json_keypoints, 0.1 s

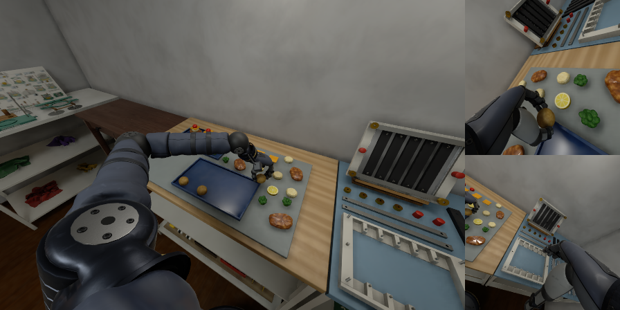R 335 -152 369, 0 0 -100, 100 0 0, 96, tips 15 -12 123, 21 106 124, 4 106 125, -13 107 122, -28 104 102. L 536 260 69, 1 0 -100, -90 44 -1, 36, tips 15 -19 124, 24 -70 126, 7 -70 125, -10 -41 59, -21 -41 54. Base. Camera 115 56 560, 59 50 -63, 65 -76 0
{"right": {"points": [334.7, -152.2, 489.1, 276.5, -152.1, 369.2, 392.5, -152.1, 369.0], "thumb": [14.9, -12.1, 123.1], "index": [21.1, 105.7, 124.2], "middle": [4.0, 106.3, 125.3], "ring": [-12.5, 106.7, 121.6], "little": [-28.1, 104.4, 102.2]}, "left": {"points": [535.2, 260.4, 188.7, 511.0, 272.6, 68.5, 561.4, 248.0, 68.9], "thumb": [14.9, -19.2, 124.3], "index": [23.9, -70.2, 125.6], "middle": [6.6, -70.3, 125.5], "ring": [-9.6, -41.3, 59.3], "little": [-21.1, -40.5, 53.9]}, "base": [0.0, 0.0, 0.000]}

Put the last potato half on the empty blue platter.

{"right": {"points": [334.4, -152.3, 489.1, 276.4, -152.2, 369.1, 392.4, -152.3, 369.1]}, "left": {"points": [485.7, 279.9, 186.8, 467.8, 290.2, 66.8, 503.0, 268.7, 66.8], "thumb": [15.0, -25.5, 123.4], "index": [23.7, -68.0, 124.9], "middle": [6.6, -67.1, 124.6], "ring": [-9.8, -41.5, 59.7], "little": [-20.7, -40.5, 53.8]}}
